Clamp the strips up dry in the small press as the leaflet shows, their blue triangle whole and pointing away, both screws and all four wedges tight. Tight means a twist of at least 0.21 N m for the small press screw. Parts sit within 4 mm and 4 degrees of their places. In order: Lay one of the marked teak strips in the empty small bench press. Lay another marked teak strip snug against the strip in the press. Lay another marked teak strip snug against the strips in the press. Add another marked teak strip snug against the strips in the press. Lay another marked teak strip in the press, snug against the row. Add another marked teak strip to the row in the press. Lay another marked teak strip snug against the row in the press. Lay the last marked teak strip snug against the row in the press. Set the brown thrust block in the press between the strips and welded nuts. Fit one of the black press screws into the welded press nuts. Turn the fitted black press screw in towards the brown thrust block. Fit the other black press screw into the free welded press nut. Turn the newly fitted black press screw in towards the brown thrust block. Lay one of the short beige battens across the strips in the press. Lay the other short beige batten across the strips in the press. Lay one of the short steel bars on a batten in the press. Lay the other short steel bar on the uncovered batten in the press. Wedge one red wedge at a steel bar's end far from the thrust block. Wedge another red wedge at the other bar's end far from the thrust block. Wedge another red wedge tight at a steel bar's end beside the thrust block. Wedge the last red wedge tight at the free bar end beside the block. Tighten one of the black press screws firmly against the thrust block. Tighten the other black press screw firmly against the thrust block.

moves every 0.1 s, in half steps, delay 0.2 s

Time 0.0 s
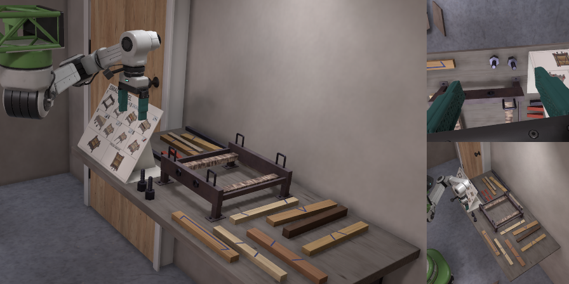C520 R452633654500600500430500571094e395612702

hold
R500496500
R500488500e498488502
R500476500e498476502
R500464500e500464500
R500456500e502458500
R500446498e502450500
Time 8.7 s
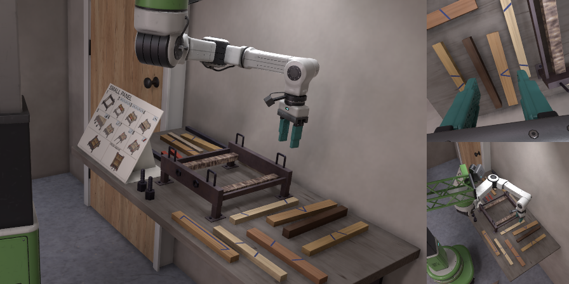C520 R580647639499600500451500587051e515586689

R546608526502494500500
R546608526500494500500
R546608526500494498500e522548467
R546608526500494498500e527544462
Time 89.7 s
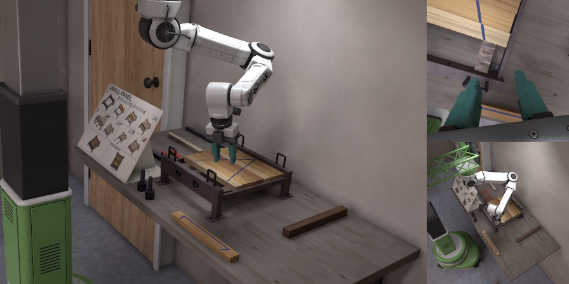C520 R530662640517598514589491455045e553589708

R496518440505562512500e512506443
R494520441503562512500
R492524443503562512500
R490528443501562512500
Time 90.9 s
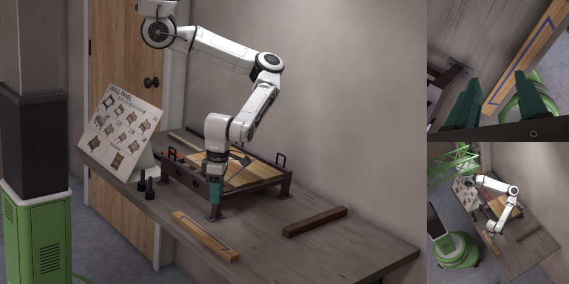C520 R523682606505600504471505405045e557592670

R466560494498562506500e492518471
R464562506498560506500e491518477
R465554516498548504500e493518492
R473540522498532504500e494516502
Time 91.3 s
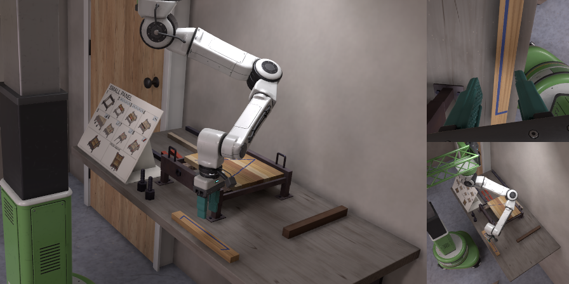C520 R516694604501600502432502427045e555596664

R485522515498516502500
R496508506
hold
hold
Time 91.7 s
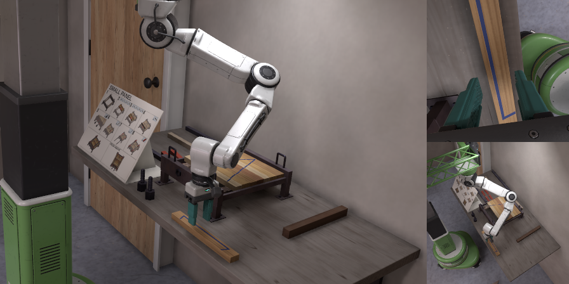C520 R512700607500600500422500438045e554599664

R500498500
R506502492
R517512477
R522522471
R515532477
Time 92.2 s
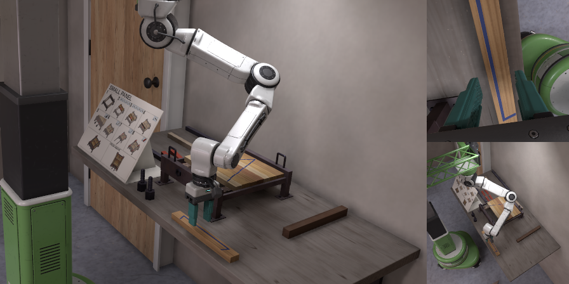C520 R514701605500600500422500437045e554599664

R509536487
R504536494
R502528498
R500514500
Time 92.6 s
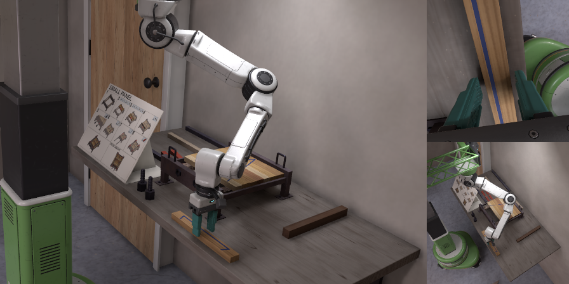C520 R517708602500600500422500437045e552604661

hold
hold
R500498500500500500460
R500498500500500500460
R500500500500500500460
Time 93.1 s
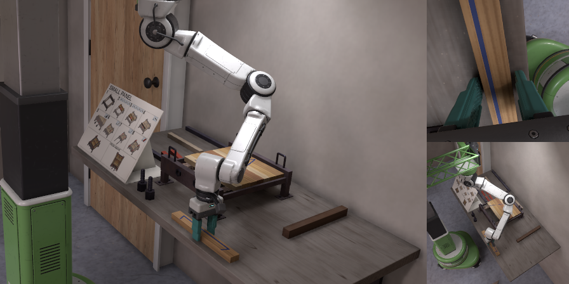C520 R517710602500600500422500437045e551605661

hold
R498500500500500500460
R500498500500500500466
hold
hold
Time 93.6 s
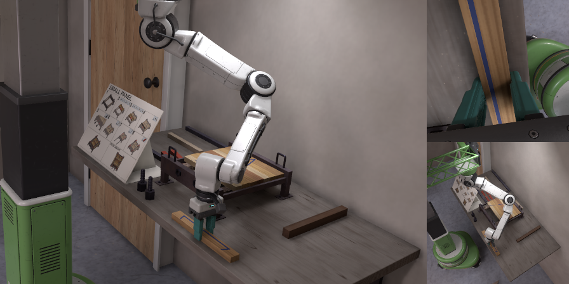C520 R517710602500600500422500438033e551605661

R500488500
R498466500
R500442500e518460501
R502422500
R500420500
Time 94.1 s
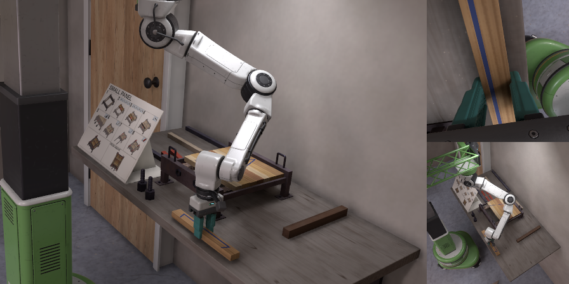C520 R516705602500600500422500437033e553601662

R498434500
R500460500
R500482500
R500494500
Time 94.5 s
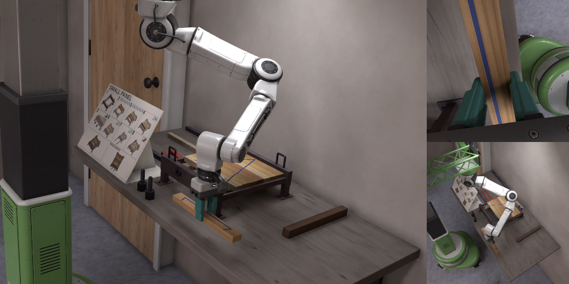C520 R516691602500600500422500437033e556593663

hold
hold
R513484513500484500500
R526466526500466500500
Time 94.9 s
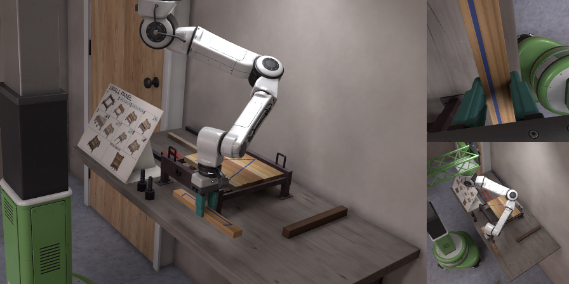C520 R517690602500600500422500437033e556592663

R534456536500450500500e512474559
R532456540500442500500
R529458542500438500500
R525462542500436500500
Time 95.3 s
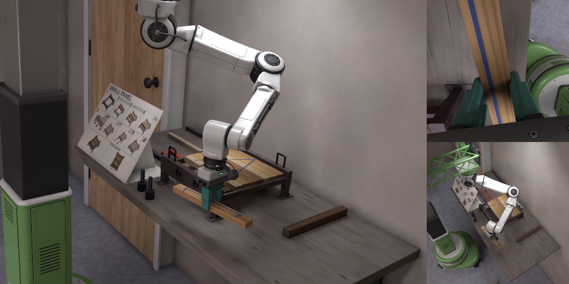C520 R522683607500600500441500419033e558588674

R520464539502436500500
R516468539502438500500e497492554
R514470539500438500500e495490554
R514474539500436500500
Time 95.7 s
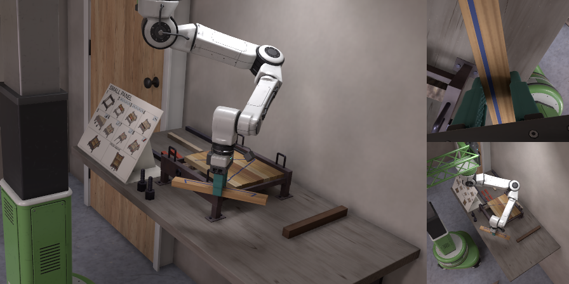C520 R527675616500600500484500401033e558587688

R512474539500436500500
R510476537502436500500
R508478539502438500500
R506480538500438500500
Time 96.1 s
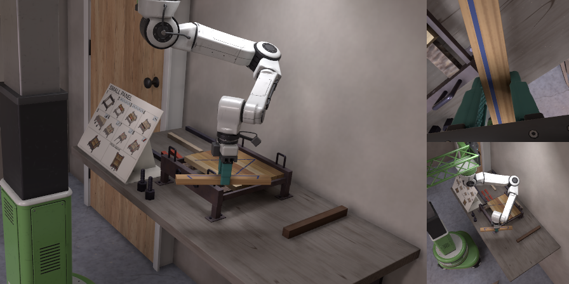C520 R529670623500600500524500403033e557587697

R506482538500436500500e481506553
R504482538500436500500e479506549
R502484538500436500500e477506547
R500484538500438500500
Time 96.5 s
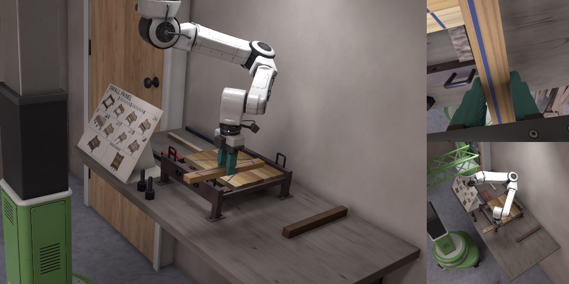C520 R531666632500600500569500428033e552588711

R499486540500438500500
R499488540500436500500
R497490542502436500500
R495492542502436500500
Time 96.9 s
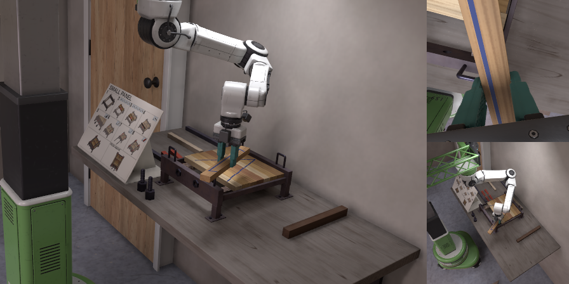C520 R531663640500600500594500466033e545591722

R493494542500438500500e461514548
R491498544500438500500e459512550
R487500545500436500500
R485504547500436500500
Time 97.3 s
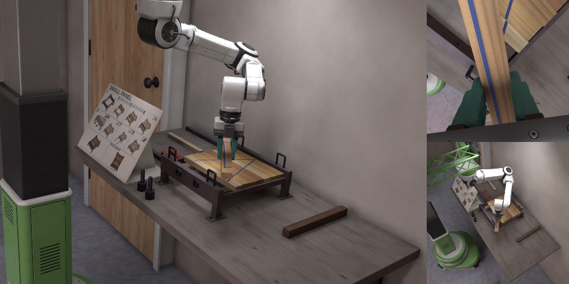C520 R530661649500600500599500511033e537594732

R479512553502440500500
R470524560502446500500
R456546563500466500500
R446566563500486500500
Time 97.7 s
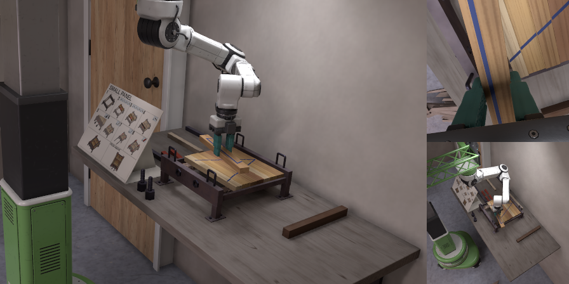C520 R526664660500600500585500553033e524599744

R443578548e429512538
R446580531e451518521
R463568516
R482552507
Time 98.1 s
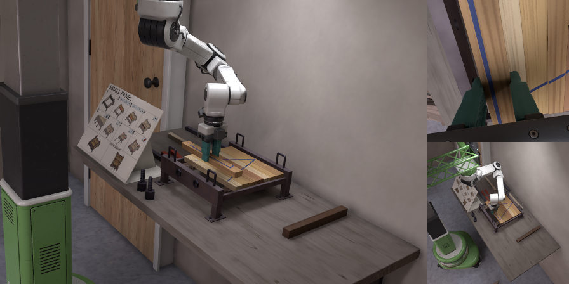C520 R515678671500600500578500562033e508603752

R496540502
R498536500500500500510
R500522500500500500505
hold
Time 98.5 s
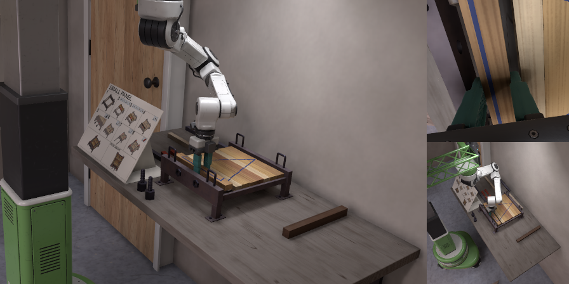C520 R512688673500600500578500562033e506606752

hold
R500498500502500498500
R500492500511500487500
R498486498520502475500
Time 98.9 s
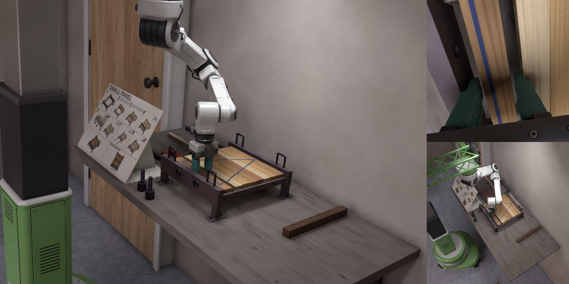C520 R512691673500600500578500562040e505607751

R498484498524500469500
R502484500522500469500
R508488504515500481500
R513494509
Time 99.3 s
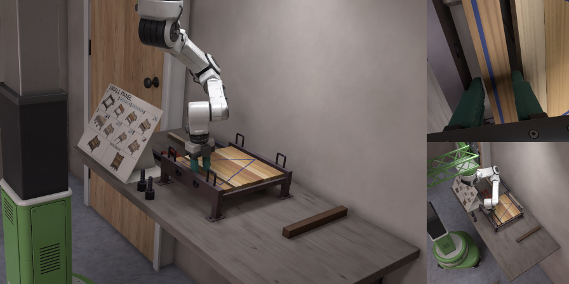C520 R511689673517598513577479561038e509614745

R517500513
R517500515
hold
R504500504
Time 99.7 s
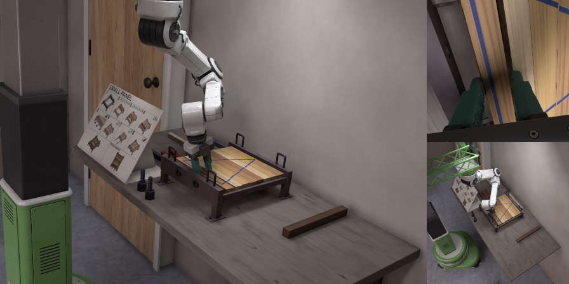C520 R514687674522596518575471559038e510614745

hold
hold
R500480500
R500458498
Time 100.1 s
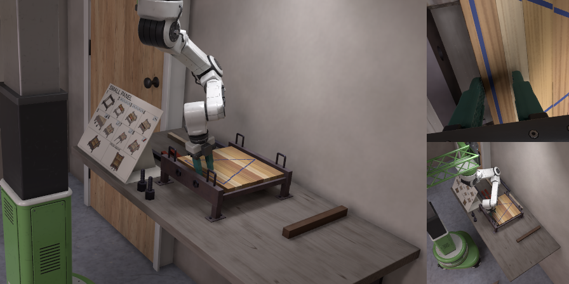C520 R515688675522596518576472559039e510612746

R517446491502504500500
R535444482502512502500
R562444472502522506500
R580446465503530510500
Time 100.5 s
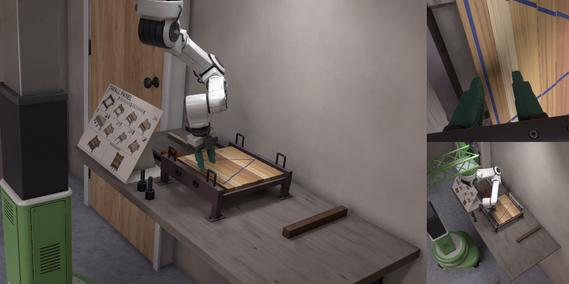C520 R517679674522596518577472558038e512611746

R595458458503540512500e578446465
R601472452503546514500
R607488453503552514500
R607500453501556516500
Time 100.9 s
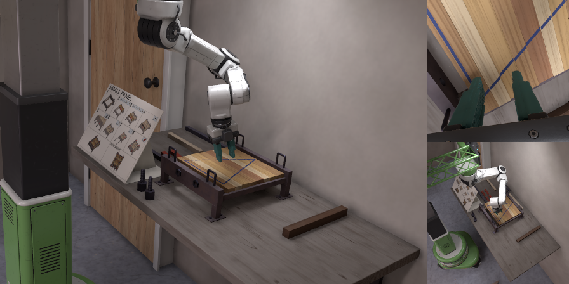C520 R534669666519597515590477537038e525603741

R605512453501558514500
R603522452501558514500
R601530454499558514500
R603534456497558512500
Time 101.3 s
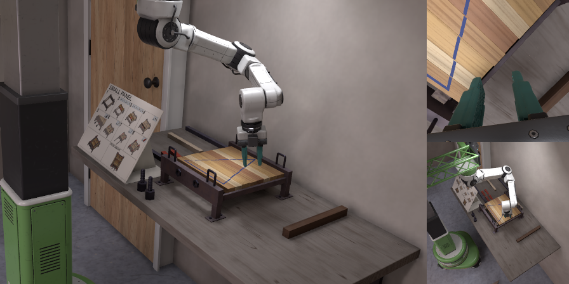C520 R556670656512599510599488498038e538594731

R601538456497556510500e536500438
R601542454497556510500
R601540456497554510500
R599538458496550508500
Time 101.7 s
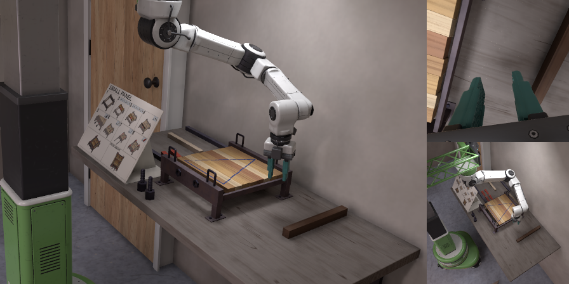C520 R578677646506600506591497459038e547592719

R597534458496544506500
R589530461496538506500
R572520470498528504500
R549512481498518502500
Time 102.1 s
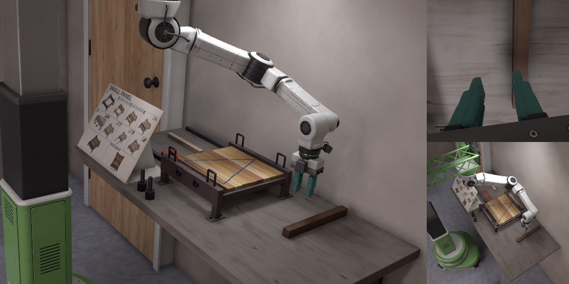C520 R601685636500600501570500428038e553598697

R525506492
hold
hold
hold
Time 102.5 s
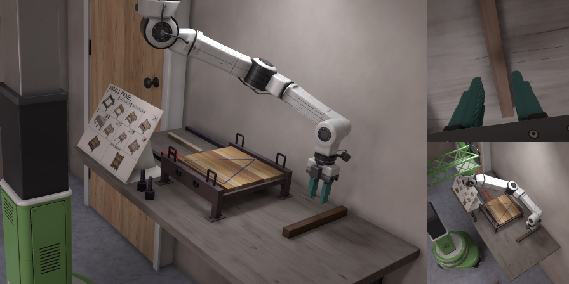C520 R608686633499600500564500423038e554599689

hold
R506520504
R511540509e497514480
R513554511
R513554511
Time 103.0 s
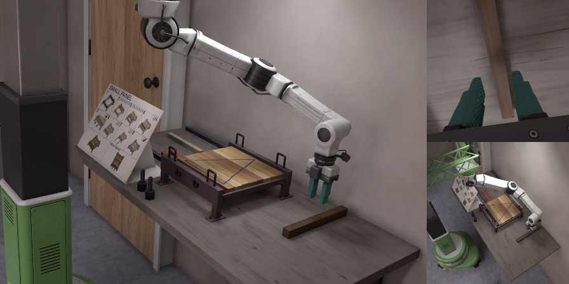C520 R608687634500600500564500423038e554600689

R508552506
R502544502500502498500
R500538500
R500532500
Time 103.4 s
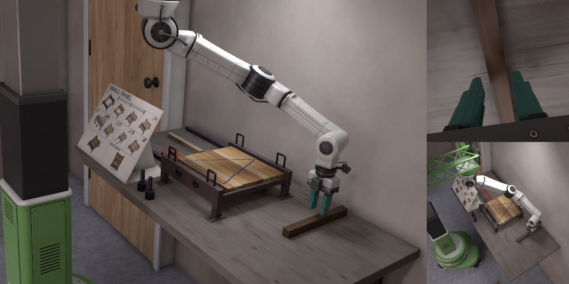C520 R610700636499600500564500423038e552606682

R500520500
hold
hold
R500498500500500500462
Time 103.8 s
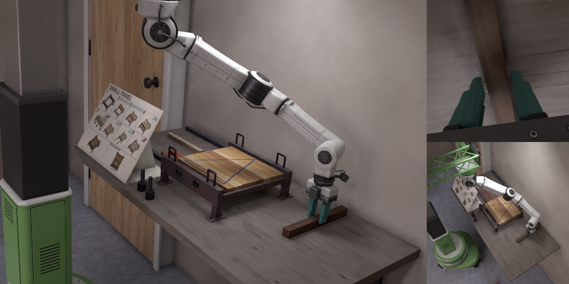C520 R610705636500600500563500422038e551609679

hold
hold
hold
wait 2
R500496500
